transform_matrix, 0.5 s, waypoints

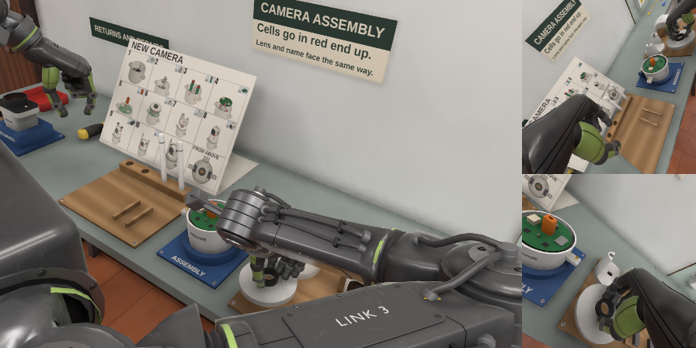R 420 -36 68, 0 0 -100, 98 21 0, 27, tips 15 23 124, 22 66 126, 4 66 126, -12 59 122, -28 61 109. L 313 407 236, 0 1 -100, -92 39 0, 15, tips 15 -26 124, 15 -68 126, 6 -43 74, -10 -40 66, -21 -39 60. Base. Camera 26 -361 608, 61 56 -55, 71 -70 7
right matrix: -0.209 0.978 0.002 0.420 0.978 0.209 -0.003 -0.036 -0.004 0.002 -1.000 0.068; gripper: 0.027; thumb: 0.015 0.023 0.124; index: 0.022 0.066 0.126; middle: 0.004 0.066 0.126; ring: -0.012 0.059 0.122; little: -0.028 0.061 0.109
left matrix: -0.387 -0.922 -0.002 0.313 -0.922 0.387 0.006 0.407 -0.005 0.004 -1.000 0.236; gripper: 0.015; thumb: 0.015 -0.026 0.124; index: 0.015 -0.068 0.126; middle: 0.006 -0.043 0.074; ring: -0.010 -0.040 0.066; little: -0.021 -0.039 0.060
base: 0.000 0.000 0.000

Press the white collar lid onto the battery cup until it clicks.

right matrix: -0.215 0.977 0.001 0.427 0.977 0.215 -0.010 0.002 -0.010 -0.001 -1.000 0.153; gripper: 0.013; thumb: 0.016 0.039 0.120; index: 0.021 0.055 0.123; middle: 0.004 0.061 0.123
left matrix: -0.387 -0.922 -0.001 0.313 -0.922 0.387 0.006 0.407 -0.005 0.004 -1.000 0.236; gripper: 0.016; index: 0.015 -0.068 0.125; middle: 0.006 -0.044 0.075
